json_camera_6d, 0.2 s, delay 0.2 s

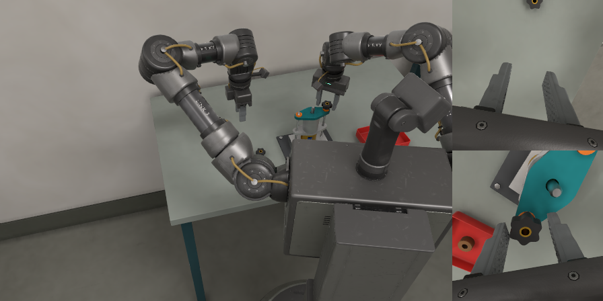R 345 -160 1435, 4 67 74, -88 -33 35, 46. L 48 -123 1371, 4 66 75, 23 72 -66, 38. Base. Camera 1172, -4 -67 -74
{"right": {"position": [0.345, -0.160, 1.435], "rotation": [-0.480, 0.666, -0.571, -0.876, -0.333, 0.348], "gripper": 0.046}, "left": {"position": [0.048, -0.123, 1.371], "rotation": [0.973, -0.194, 0.121, 0.226, 0.721, -0.655], "gripper": 0.038}, "base": [0.000, 0.000, 0.000]}

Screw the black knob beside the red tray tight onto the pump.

{"right": {"position": [0.346, -0.159, 1.435], "rotation": [-0.923, 0.310, -0.230, -0.384, -0.678, 0.627], "gripper": 0.046}, "left": {"position": [0.048, -0.123, 1.371], "rotation": [0.973, -0.194, 0.121, 0.226, 0.721, -0.655], "gripper": 0.038}, "base": [0.000, 0.000, 0.000]}
